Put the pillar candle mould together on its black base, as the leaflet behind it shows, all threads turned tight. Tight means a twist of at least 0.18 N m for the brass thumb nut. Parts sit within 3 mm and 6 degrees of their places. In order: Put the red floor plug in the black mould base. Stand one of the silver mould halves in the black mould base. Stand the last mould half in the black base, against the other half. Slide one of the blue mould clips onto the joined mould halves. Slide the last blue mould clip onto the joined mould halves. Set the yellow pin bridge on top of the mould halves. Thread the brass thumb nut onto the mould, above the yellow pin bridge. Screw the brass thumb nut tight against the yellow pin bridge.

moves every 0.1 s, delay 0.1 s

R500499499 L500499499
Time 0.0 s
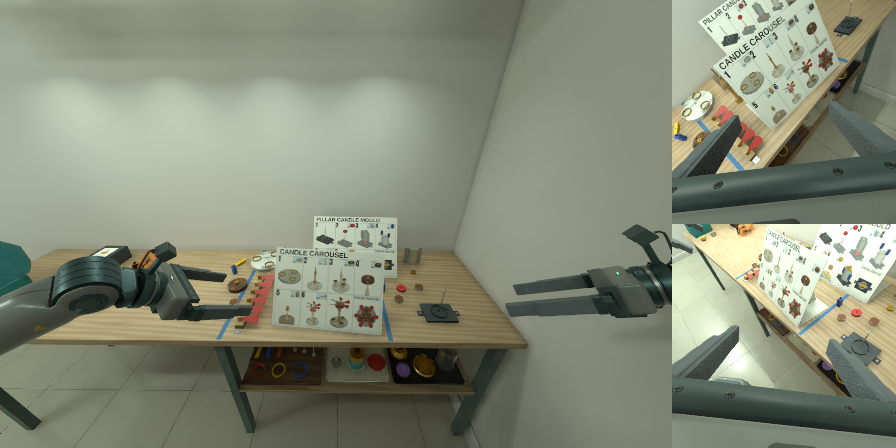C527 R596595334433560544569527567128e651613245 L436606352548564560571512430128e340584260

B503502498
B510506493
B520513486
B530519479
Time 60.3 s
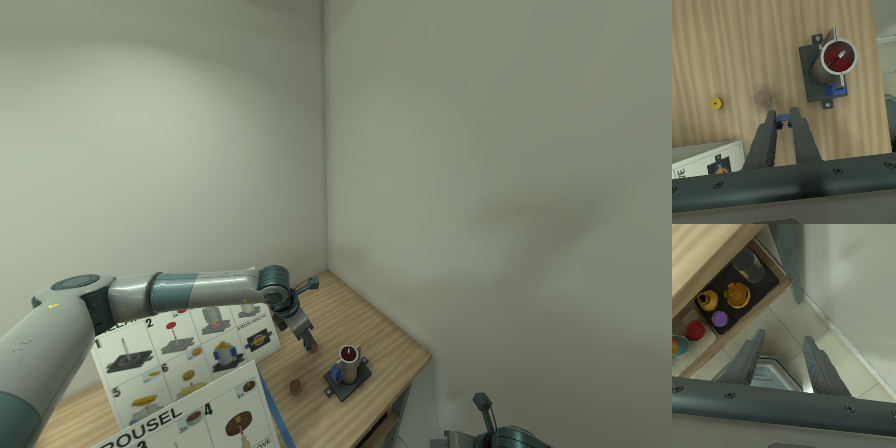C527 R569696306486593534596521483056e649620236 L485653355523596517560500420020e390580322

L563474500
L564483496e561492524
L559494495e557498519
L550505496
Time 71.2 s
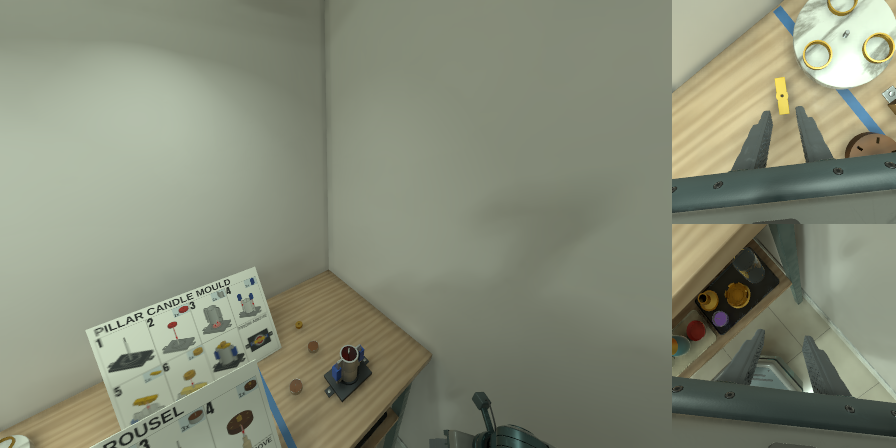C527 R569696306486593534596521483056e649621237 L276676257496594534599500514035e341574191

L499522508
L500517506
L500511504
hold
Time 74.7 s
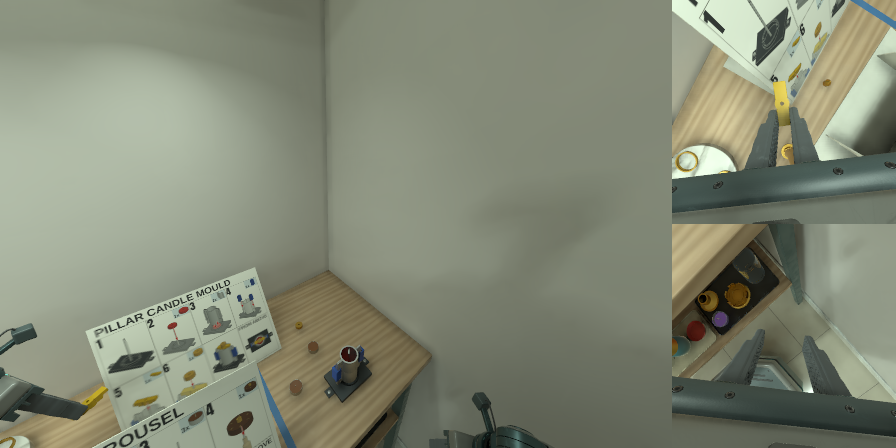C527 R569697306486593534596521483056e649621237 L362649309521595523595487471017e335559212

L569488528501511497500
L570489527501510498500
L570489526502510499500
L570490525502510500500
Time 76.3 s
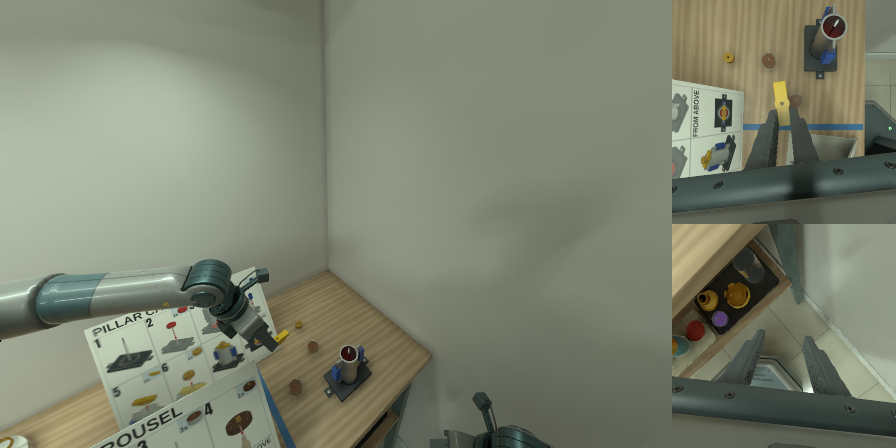C527 R569696306486593534596521483056e649620236 L464639340526594520571495430017e365571305

L573503509502507501500e564507552
L572506507502507501500e565509546
L571510505503506501500e566511540
L564514503503505500500e560514531
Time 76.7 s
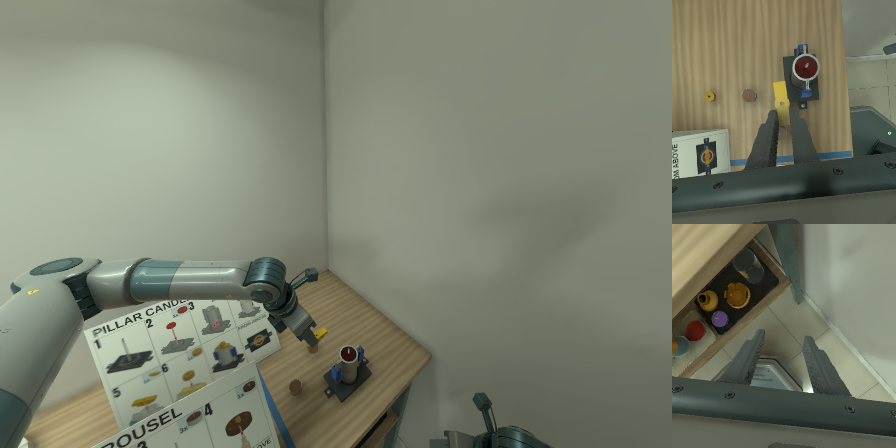C527 R569696306486593534596521483056e648620236 L490641343526594520565498424017e388574322

L553518502502504500500e552515523
L538520501501503500500
L522521500501503500500
L510518499
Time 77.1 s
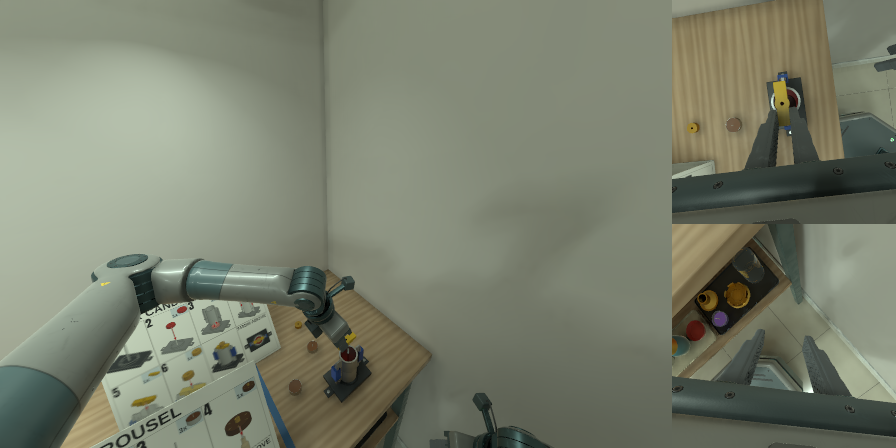C527 R569696305486593534596521483056e648620236 L505647344526594520562499421017e401577328

L502513499
L499507499
L499503499
hold
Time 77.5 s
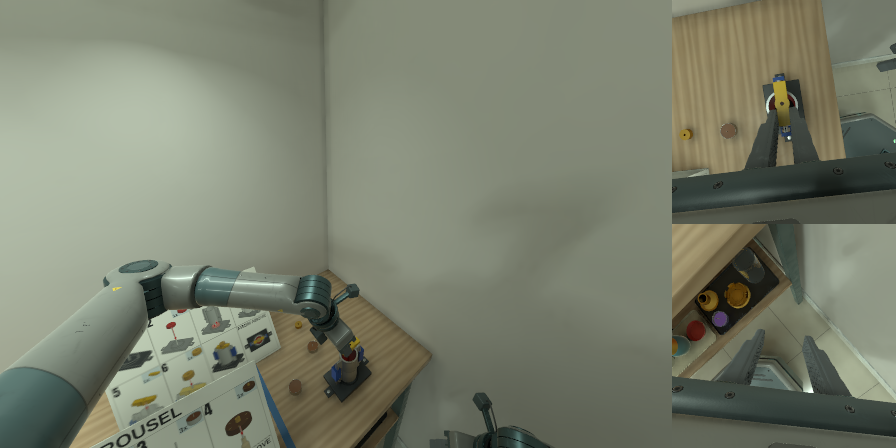C527 R569696306486593534596521483056e648620236 L506652344527594520561500421017e404582328

hold
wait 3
L497499498
hold
hold
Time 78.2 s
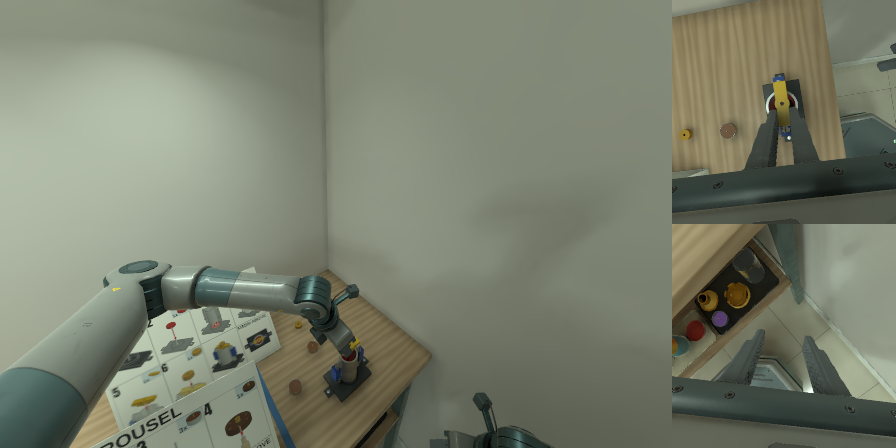C527 R569696306486593534596521483056e648620236 L506652344527594520561500421017e403582328

hold
hold
L498500500500499500500
L498501500500498500500
L498504500
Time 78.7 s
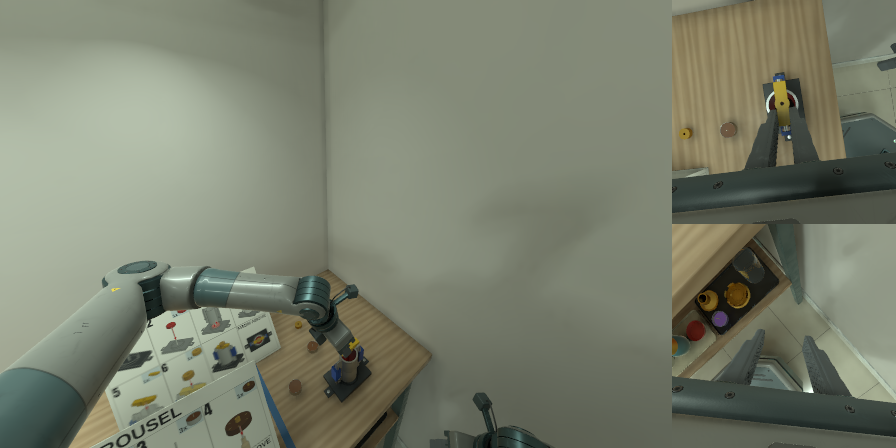C527 R569696306486593534596521483056e648620236 L506652344527594520561500421017e403582328

L498507500500498500500
L499510500
L499511500
L499512499
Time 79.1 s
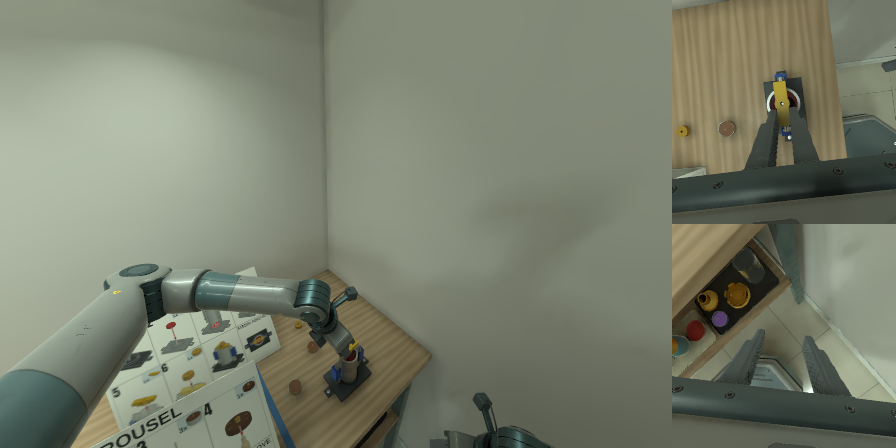C527 R569696306486593534596521483056e648620236 L506655344526594521563500422017e403584327

L499512499
L499510499
L499506499
L499503499
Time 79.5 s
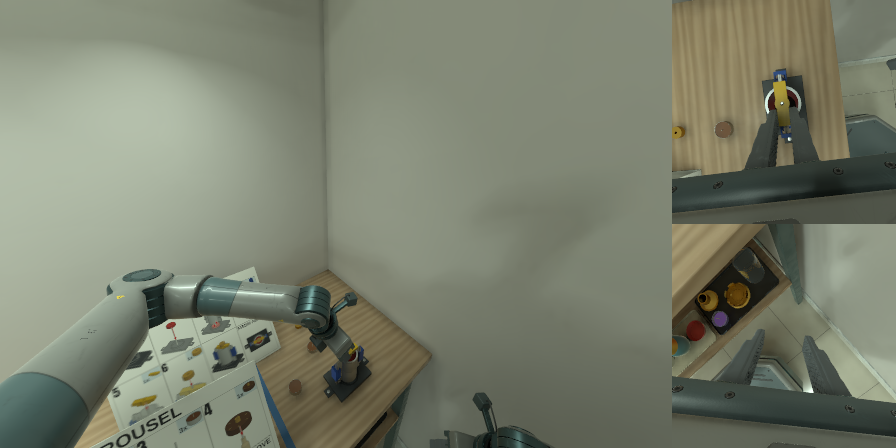C527 R569696306486593534596521483056e648620236 L506659344526594521563500422017e403587327

hold
hold
L499500499500500500511
hold
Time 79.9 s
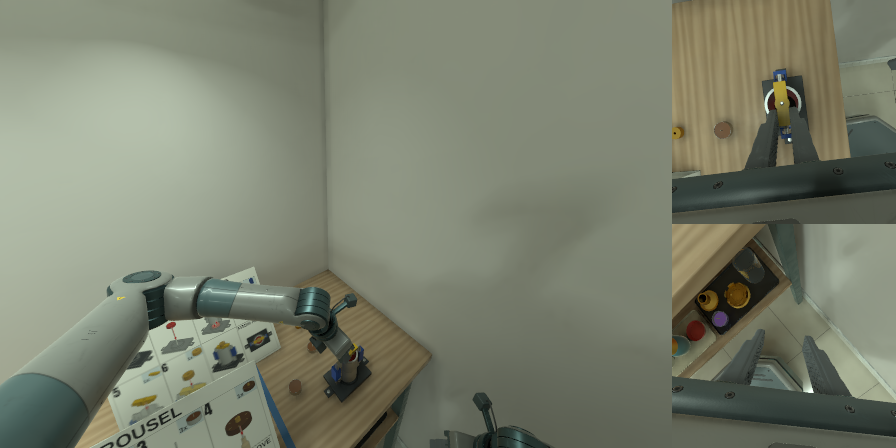C527 R569696306486593534596521483056e648620236 L506659344527594521563500422017e403587327

hold
hold
L499498499
L499495499
L499491500500499500500
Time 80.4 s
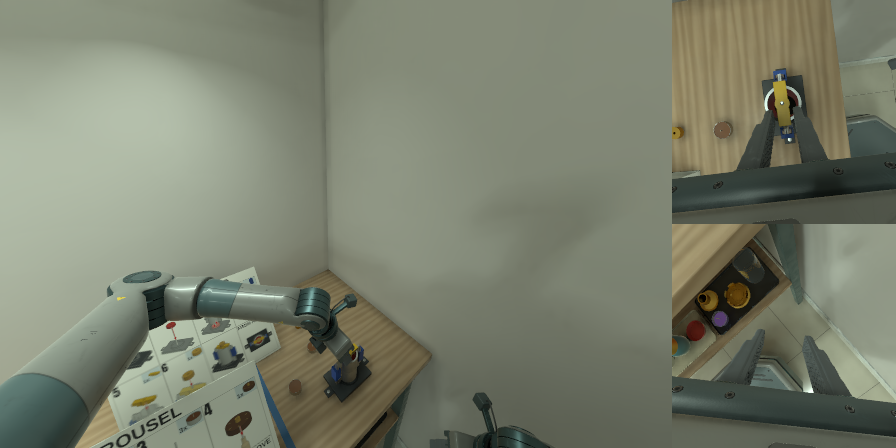C527 R569696306486593534596521483056e648620236 L506660344526594521563500422028e403587327

L495488505499497500500
L488486512497494500500
L475488527494486501500e487486498
L463492541490478501507e485486497
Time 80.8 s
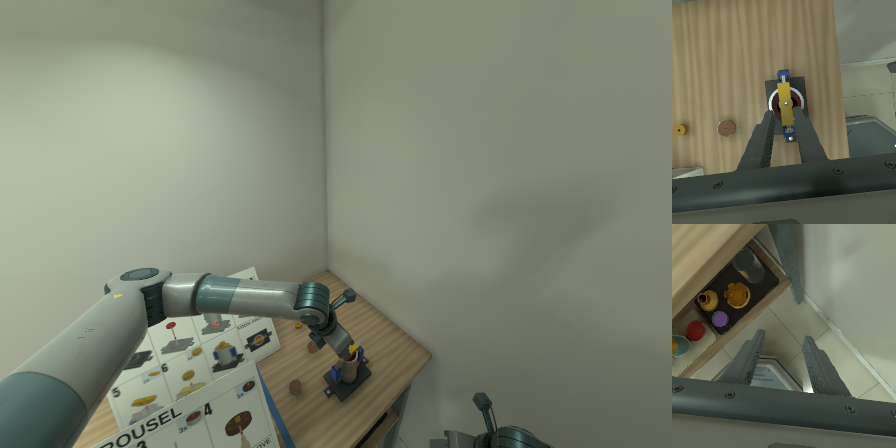C527 R569696306486593534596521483056e648620236 L504656346526594521565499424028e402585327

L456495549488470502500
L454498552486465502512
L456500550487462503500
L457503548488461504504
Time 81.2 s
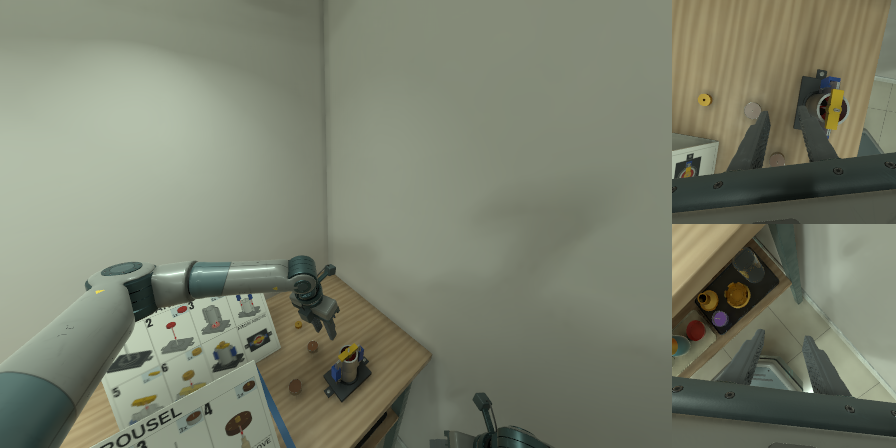C527 R569696306486593534596521483056e649620236 L489654364517598513589491455042e398580326

L457508546489461506500
L458514546490461507500
L458525543492462507500
L461534539493464506500
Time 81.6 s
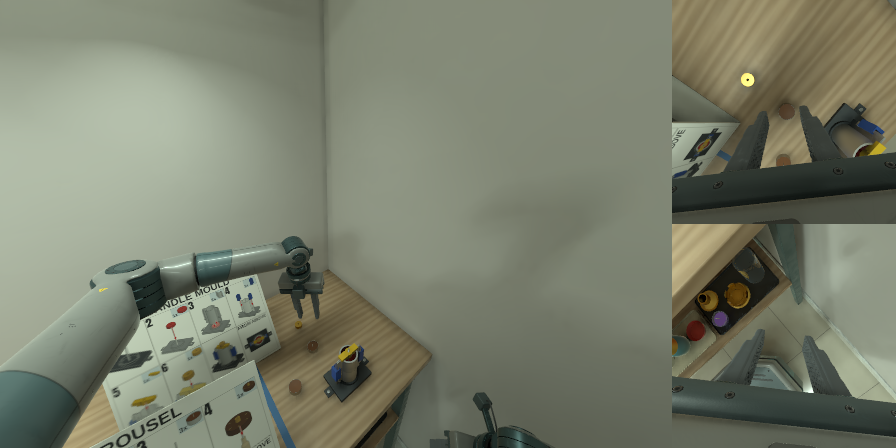C527 R569696306486593534596521483056e648620236 L474658381506600504600494502046e403581328

L469538528496471505500
L479536518498479503500
L489528508500488502500
L495518503501494501500
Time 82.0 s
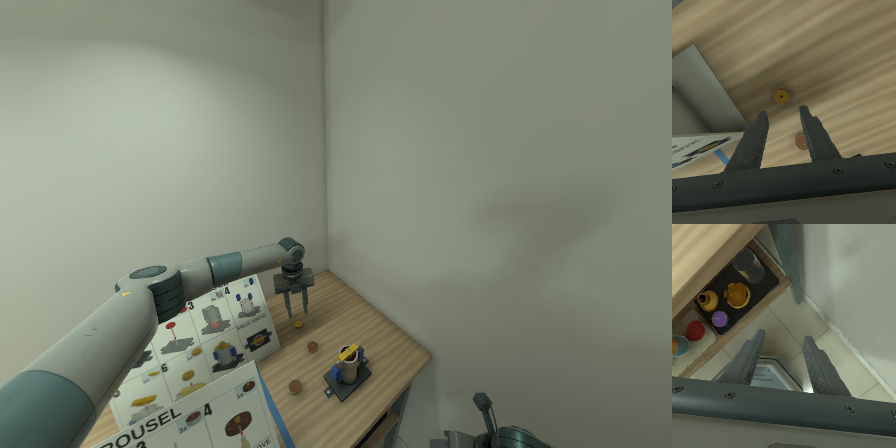C527 R569696305486593534596521483056e648620236 L465669390501600499594500533046e408586328

hold
hold
L499500499501500500500
hold
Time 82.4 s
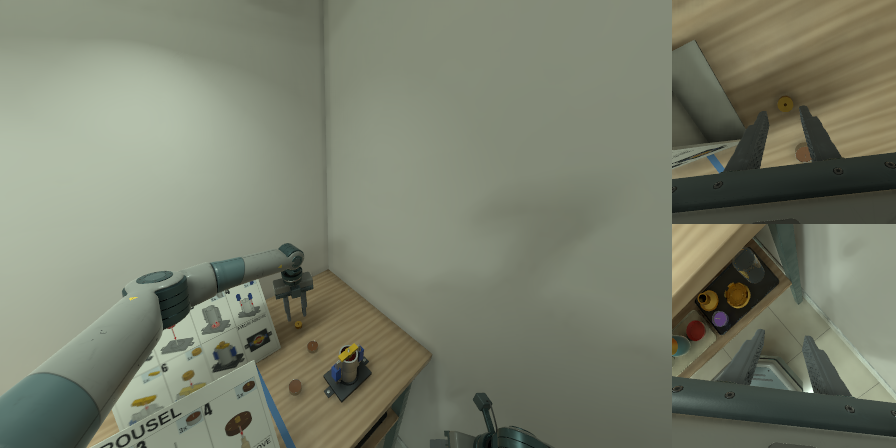C527 R569696305486593534596521483056e648620236 L464674391500600500592500538046e409589328

hold
L500503500
L501508500500501500500
L501517501500502500500
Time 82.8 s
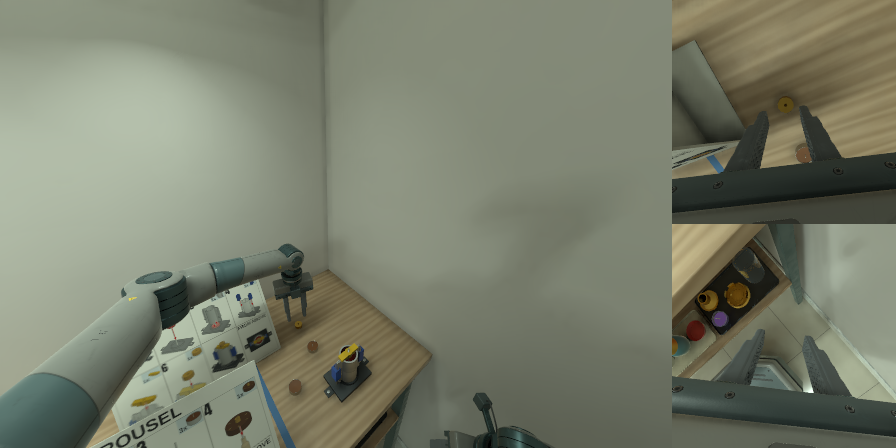C527 R569696305486593534596521483056e649620236 L464675391500600500592500538046e409589328

L501524501500502500500
L500527500500502500500
L500526500
L499519499
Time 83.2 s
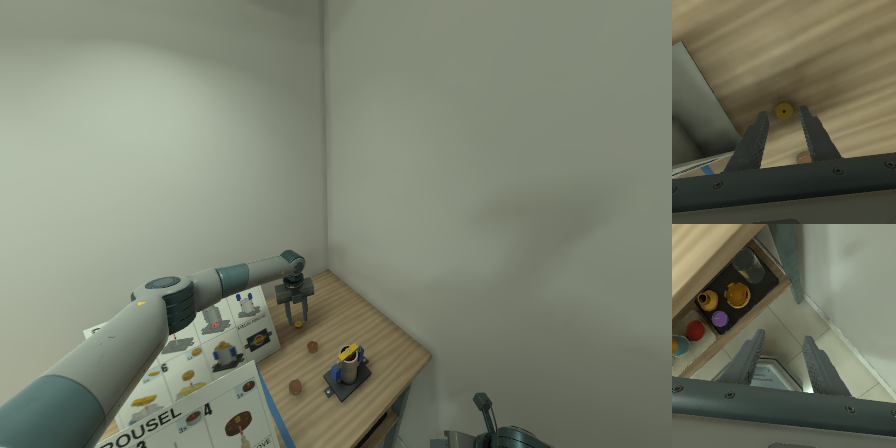C527 R569696305486593534596521483056e648620236 L464682392500600499593500536046e412593328

L499513499
L499506499
hold
hold
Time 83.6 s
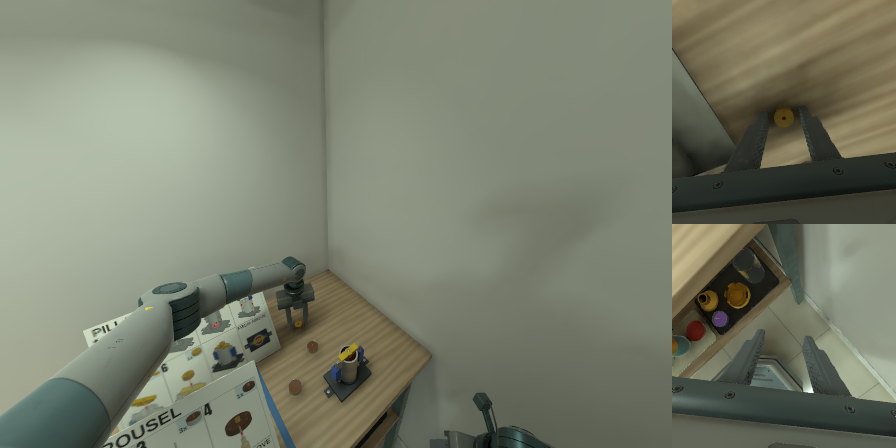C527 R569696305486593534596521483056e648620236 L464688392500600500593500536046e414596327

hold
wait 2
L500499499500500500460
L500499499500500500460
L500499499500500500460
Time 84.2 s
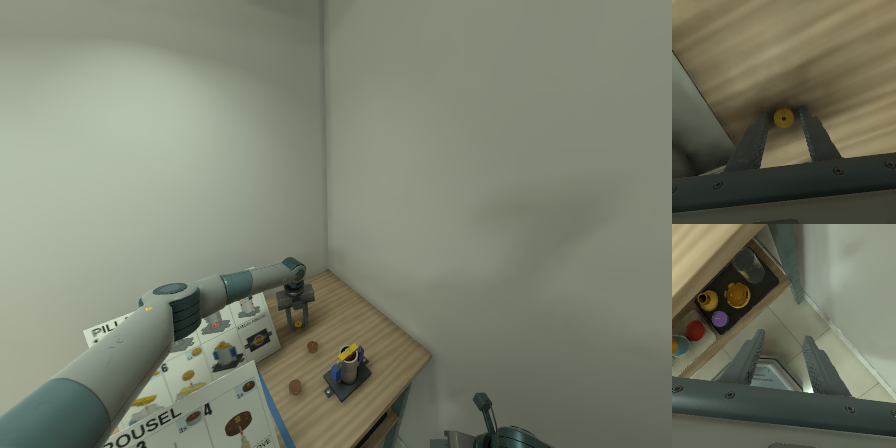C527 R569696305486593534596521483056e648620236 L464688392500600500593500536027e414596327

hold
L499497499
L499494499
L500486498
L502476497501499500500
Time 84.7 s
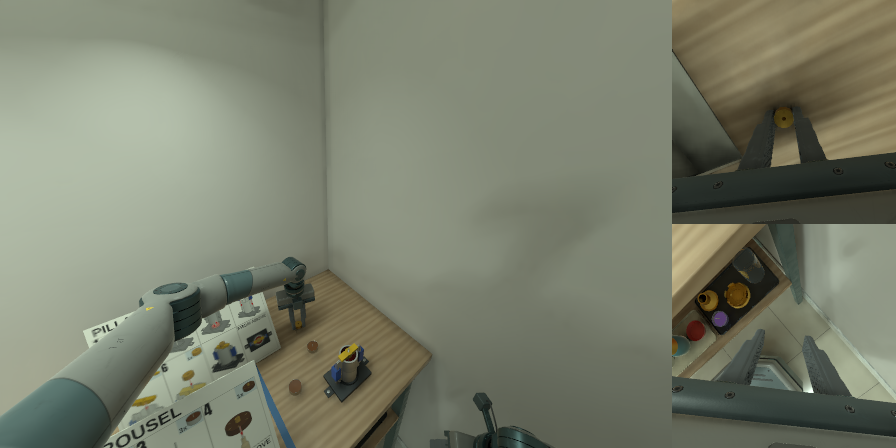C527 R569696305486593534596521483056e648620236 L464687392500600500593500536026e414596327

L508464490500498500500
L517454480500496500500
L527448470499494500500e492474504
L535447463500492500500e496474505
